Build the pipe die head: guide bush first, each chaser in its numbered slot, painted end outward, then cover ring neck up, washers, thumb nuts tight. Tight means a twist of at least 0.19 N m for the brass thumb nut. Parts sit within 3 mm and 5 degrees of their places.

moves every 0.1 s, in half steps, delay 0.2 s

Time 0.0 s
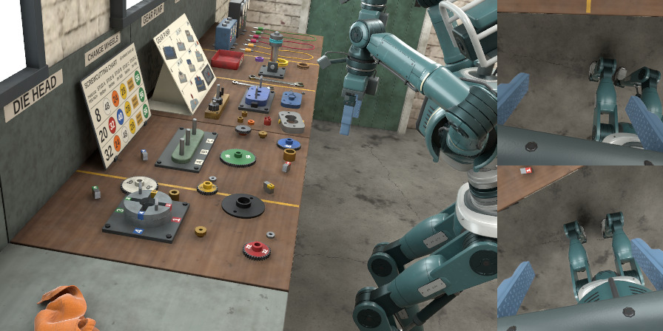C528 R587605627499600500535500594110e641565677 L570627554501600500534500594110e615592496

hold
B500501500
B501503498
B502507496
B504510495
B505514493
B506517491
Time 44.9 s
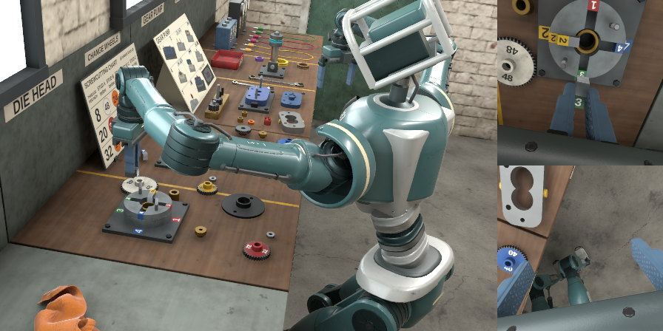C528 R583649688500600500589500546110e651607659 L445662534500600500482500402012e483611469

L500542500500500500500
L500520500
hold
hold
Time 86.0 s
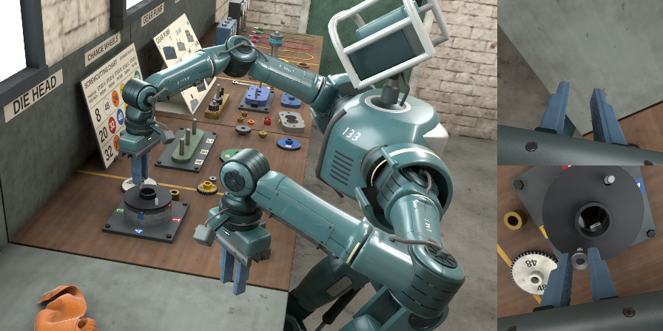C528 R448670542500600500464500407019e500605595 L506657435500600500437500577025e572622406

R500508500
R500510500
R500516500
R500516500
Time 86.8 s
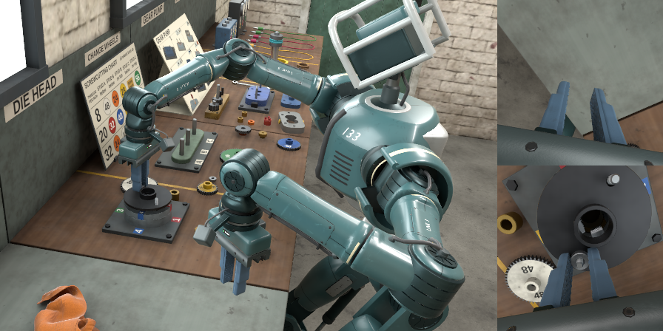C528 R448674542500600500464500407019e500606595 L506657435500600500437500577025e572622406

R500502500500500500510
hold
hold
hold
hold
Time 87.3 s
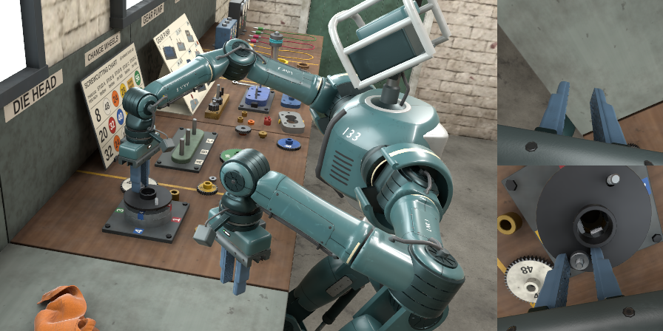C528 R448674542500600500464500407029e500607595 L506657435500600500437500577025e572622406

hold
R500478500
R501452502
R502428504
R510424511
R531440533
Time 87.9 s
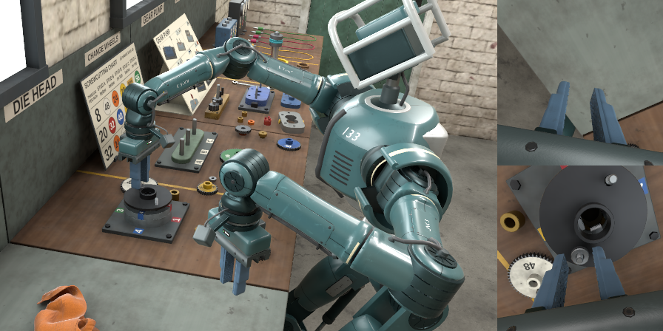C528 R448668543500600500464500407029e501603595 L506657435500600500437500577025e572622406

R554462560
R569480577
R578488584e544464606
R579496583e548472601
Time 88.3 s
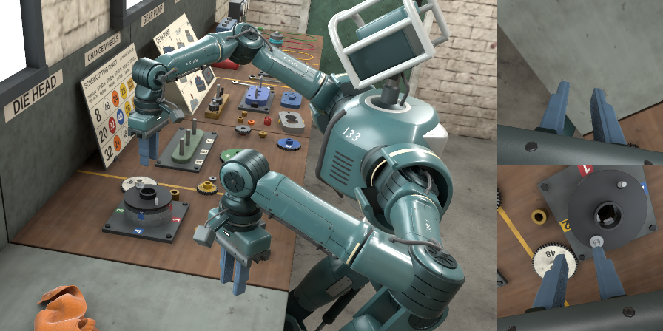C528 R456657551499600500464500407029e506595610 L506657435500600500437500577025e572622406

R580500584
R580510584
R578518584
R575536578
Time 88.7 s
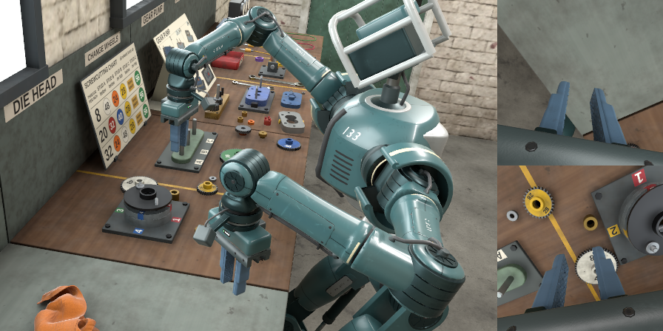C528 R472656568499600499464499407029e517591631 L506657435500600500437500577025e572621406

R566552570e542546580
R551570555e526554563
R533576537e511556542
R518566518e499546523
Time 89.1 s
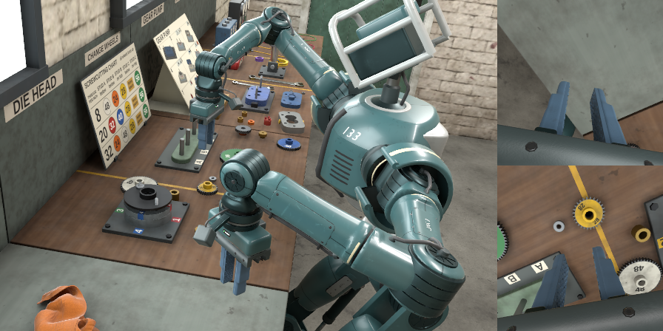C528 R487665584500600499463499407029e526599648 L506657435500600500437500577025e572621406

R508546507e494534510
R501522502
R500508500
hold
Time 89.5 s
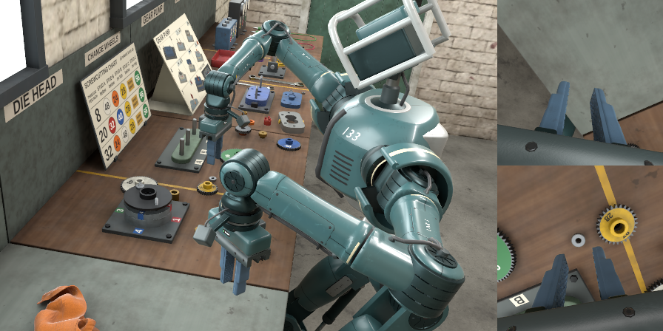C528 R490677587500600500464500407029e526606651 L506657435500600500437500577025e572622406

hold
R500514500500524500506
R499528503500548500500
R499534503500562500500e493522504
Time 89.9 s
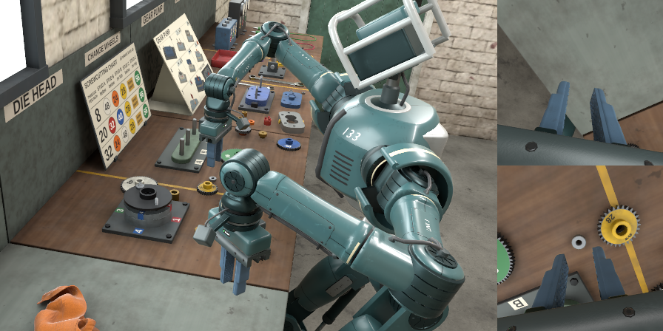C528 R490678587500600500462500407029e525606651 L506657435500600500437500577025e572622406

R499534503500564500500e493524504
R500534500500566500500
R500534500500562500500
R500530500500540500500
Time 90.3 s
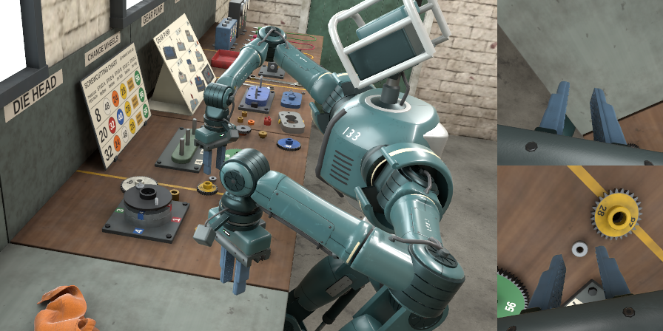C528 R490686588500600500422500437035e524610651 L506657435500600500437500577025e572621406

R500524500500516500500
R500514500
hold
hold
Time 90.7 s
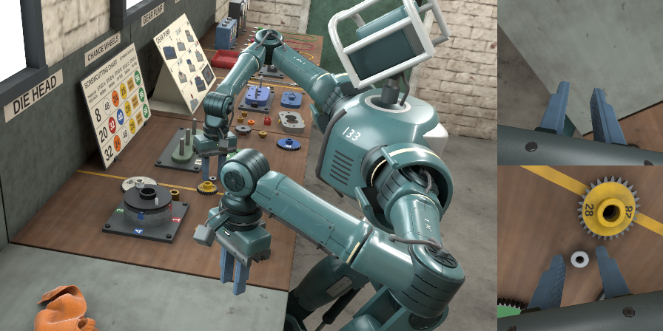C528 R490691588500600500412500452035e523612651 L506657435500600500437500577025e572621406

hold
R500498500500500500465
hold
R500500500
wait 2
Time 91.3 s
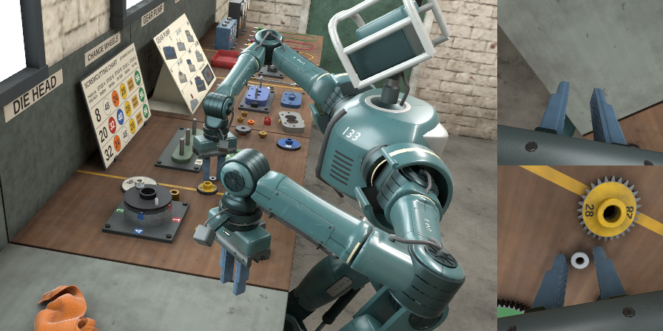C528 R490691588500600500412500452025e523612651 L506657435500600500437500577025e572621406

hold
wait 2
R500478500
R499454498
R494426488
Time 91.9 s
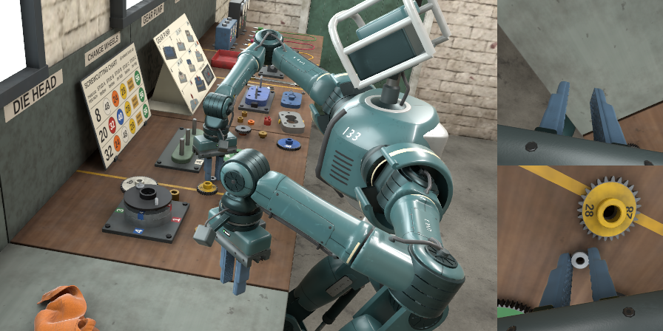C528 R490689588500600500412500452019e523612651 L506657435500600500437500577025e572621406

R486412473
R477414451e478454457
R468428433e465450437
R461448417
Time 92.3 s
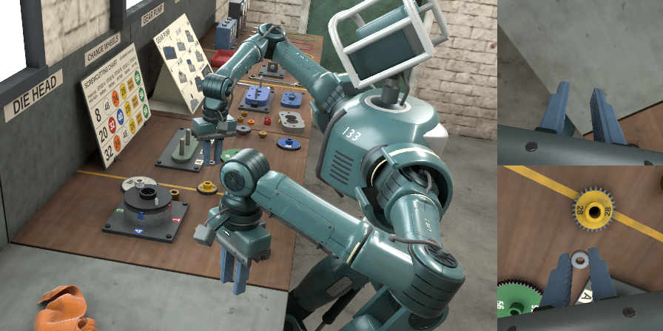C528 R487673582500600500412500452019e522605647 L506657435500600500437500577025e572621406

R457466410
R454482404
R453490401
R453498401
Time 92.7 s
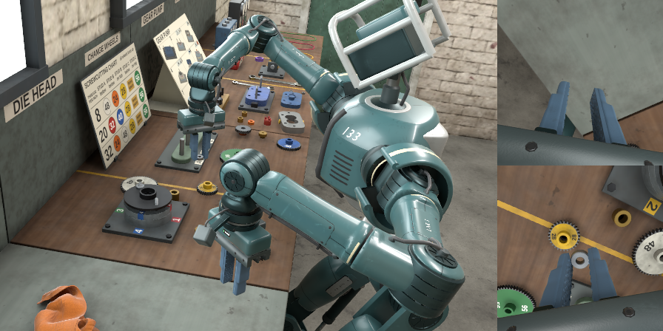C528 R480664566500600500412500452019e515599635 L506657435500600500437500577025e572621406

R454502402
R454504402
R452508403
R455514410
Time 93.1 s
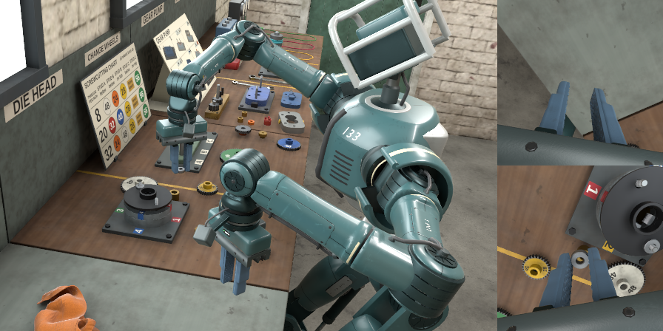C528 R469664543500600500412500452019e504599609 L506657435500600500437500577025e572621406

R462518423
R471520445
R482522469
R490514489
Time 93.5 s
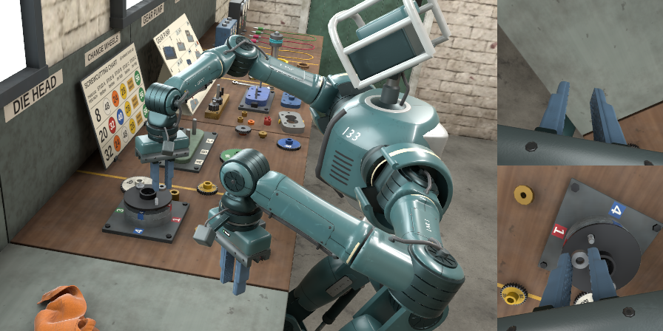C528 R461667527500600500412500452019e500605590 L506657435500600500437500577025e572621406

R496506497
hold
hold
R501504502
R499506503
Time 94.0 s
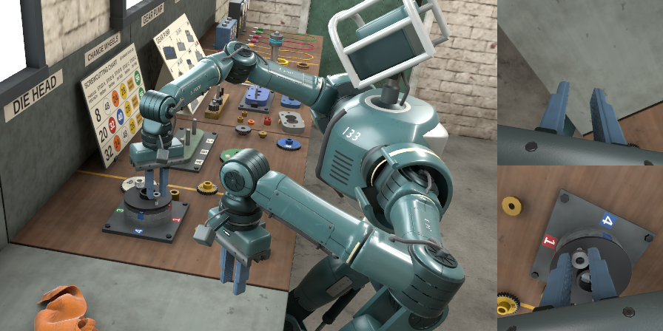C528 R460669525500600500412500452019e500606588 L506657435500600500437500577025e572621406

R498506501
R500506500
R500506500
R500508500
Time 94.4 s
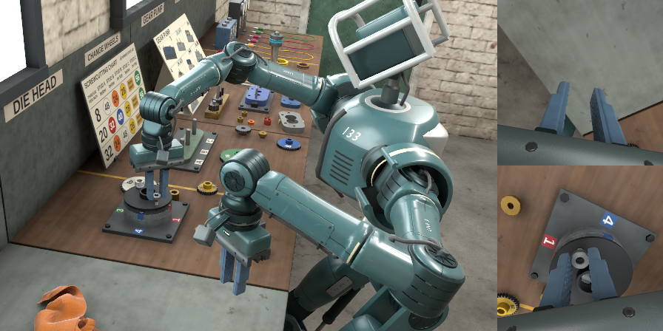C528 R460670526500600500412500452019e500607588 L506657435500600500437500577025e572621406

R500512500
R500516500
R500516500
R500514500
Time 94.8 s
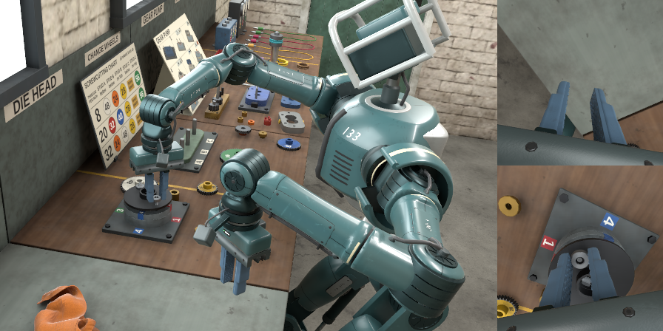C528 R460672526500600500412500452019e500608589 L506657435500600500437500577025e572621406

R500510500
hold
hold
R500504500500500500510
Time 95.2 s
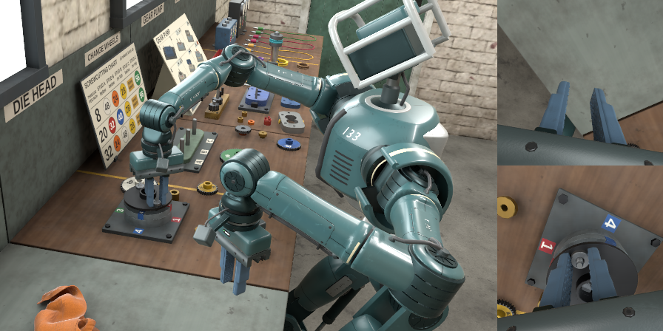C528 R460674526500600500412500452019e499609589 L506657435500600500437500577025e572621406

hold
hold
hold
hold
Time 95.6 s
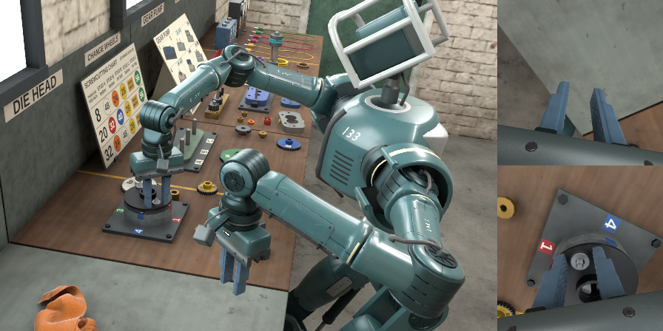C528 R460675526500600500412500452029e499609589 L506657435500600500437500577025e572621406

hold
R500478500
R500456500500498500500
R506438499500488500500
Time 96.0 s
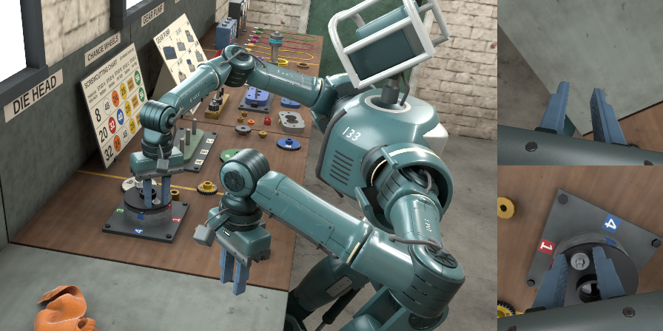C528 R460673526500600500412500452029e499608589 L506657435500600500437500577025e572621406

R518434495500476500500
R543450491500458500500
R568468487500444500500e510470515
R583490486502436499500e508478516
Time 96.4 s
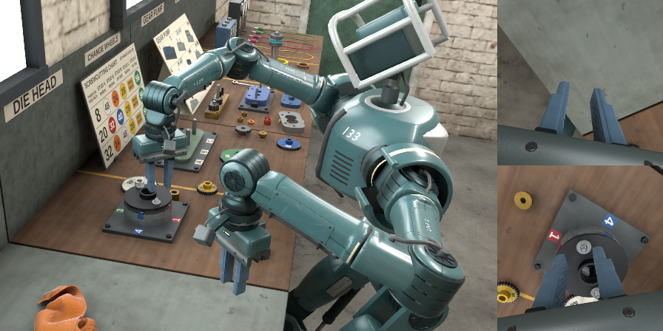C528 R462662525499600500418499442029e501604589 L506657435500600500437500577025e572621406

R582504484500436500500e505488513
R576528485499436498500
R564548489499436498500
R544564493500438500500
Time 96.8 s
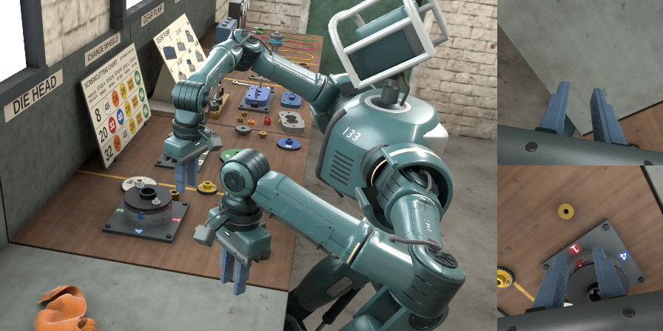C528 R481662521500600500458500409029e502600593 L506657435500600500437500577025e572622406

R527568495500444500500
R512558496500456500500
R504542498499470498500
R502520499499486498500
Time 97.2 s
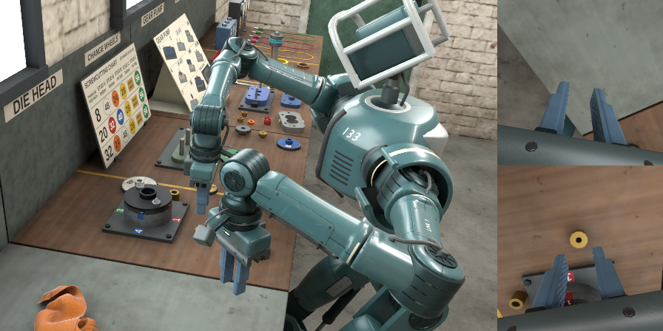C528 R487674520500600500493500400029e500605593 L506657435500600500437500577025e572622406

R500506500500496500500
hold
hold
R497516504500490500513
R496534505500480500500
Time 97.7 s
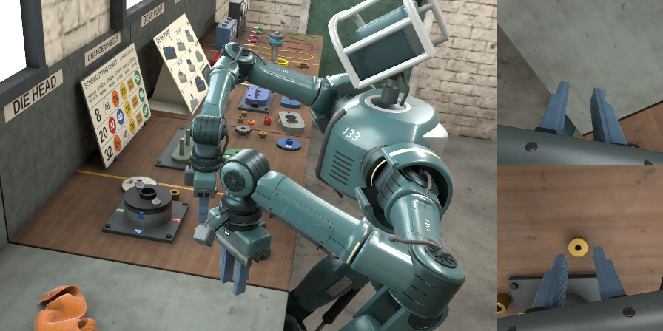C528 R487678520500600500503500400029e499608592 L506657435500600500437500577025e572622406

R496546505500476500500
R496546502500480500500
R500538500500488500500
R500528500
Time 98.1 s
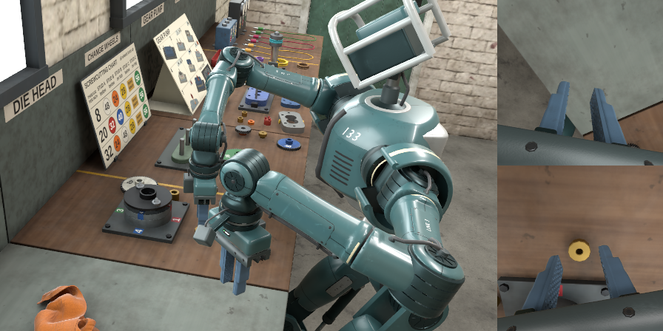C528 R486685521500600500516500401042e498613592 L506657435500600500437500577025e572622406

R500514500
hold
hold
R500500500500500500460
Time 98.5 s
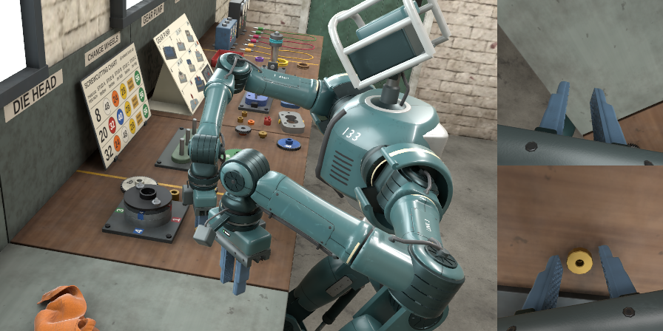C528 R486689521500600500520500402042e498615592 L506657435500600500437500577025e572622406

R500500500500500500460
R500500500500500500460
R500500500500500500468
hold
hold
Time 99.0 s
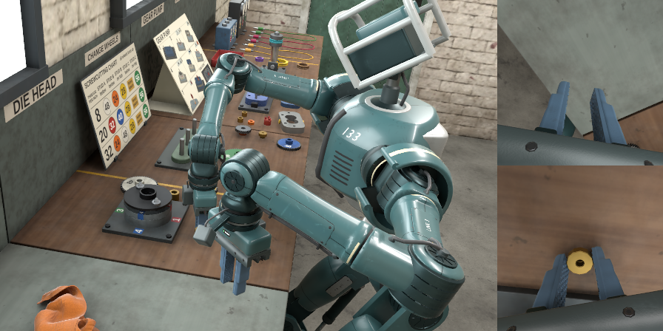C528 R486689521500600500520500402027e498615592 L506657435500600500437500577025e572622406

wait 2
R500476500500492500500
R498448501500482500500
R489420506498462501500
R479406511498442501500
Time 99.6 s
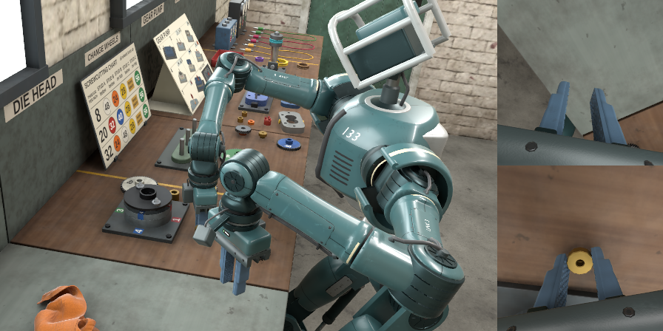C528 R486686521500600500524500403026e498614592 L506657435500600500437500577025e572622406

R461410520500430500500
R444424531500428500500
R425446542500428500500
R414468547500428500500
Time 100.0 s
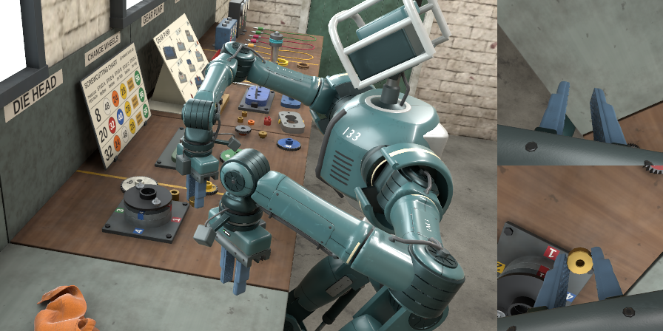C528 R479666525500600500566500425026e499608597 L506657435500600500437500577025e572622406

R408488548500428500500
R410500547499428503500
R412510548499430503500
R419516544501436502500
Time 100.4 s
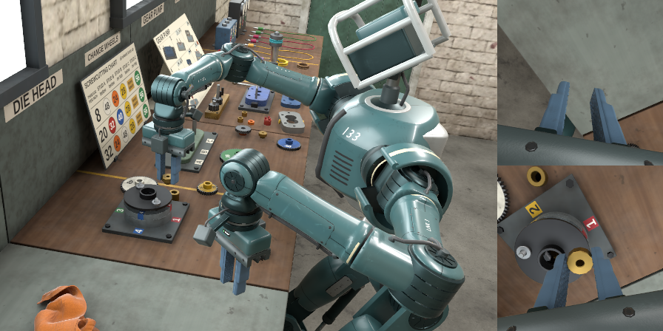C528 R461663535501600500594499467026e498611600 L506657435500600500437500577025e572622406

R441522531500450500500
R465524519500464500500
R486516507499480503500
hold
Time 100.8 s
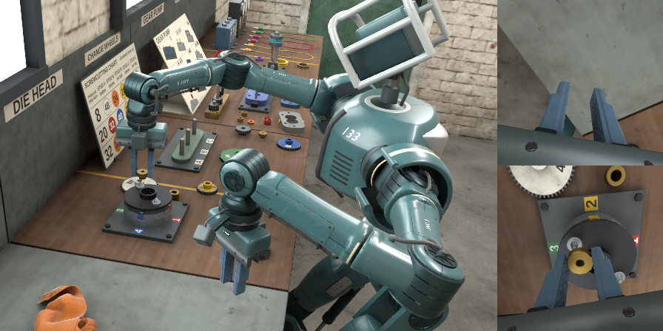C528 R449666542501600500600499500026e498615598 L506657435500600500437500577025e572622406

hold
hold
R503504501
R504506503
R503508501
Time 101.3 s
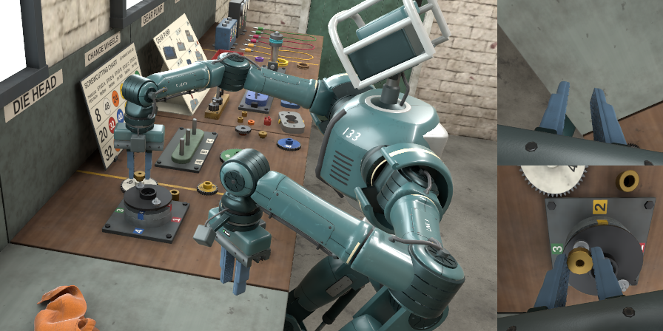C528 R448667543500600500600500506026e497616599 L506657435500600500437500577025e572622406

R500506500
R500508500
R500508500
R500508500
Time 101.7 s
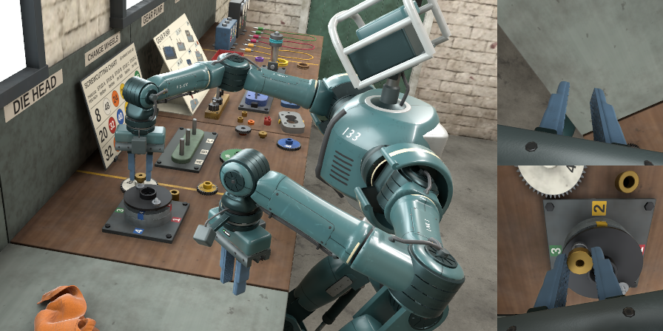C528 R448669543500600500600500506026e497617599 L506657435500600500437500577025e572622406

R500506500
hold
hold
R500502500501546497500e503492496
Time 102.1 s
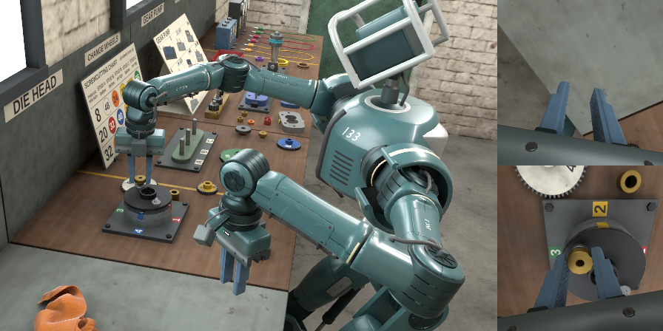C528 R448670543500600500600500506026e497617600 L506657435500600500437500577025e572622406

R500502500501590497500
R500502500502610499500
R502502499501612497500
R502502499501614497500
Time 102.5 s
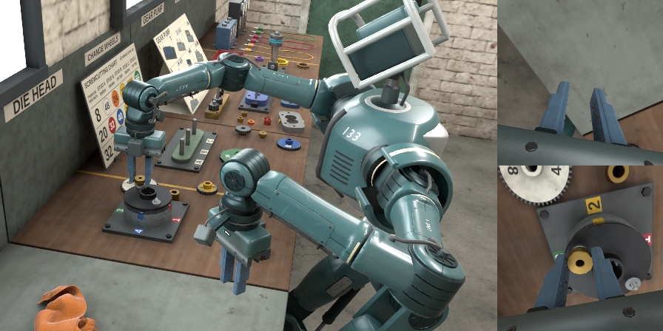C528 R448670543500600500594500466026e497616599 L506657435500600500437500577025e572621406

R502502499501612497500
R500502500499612498500
R500502500499612498500
R500502500499612498500
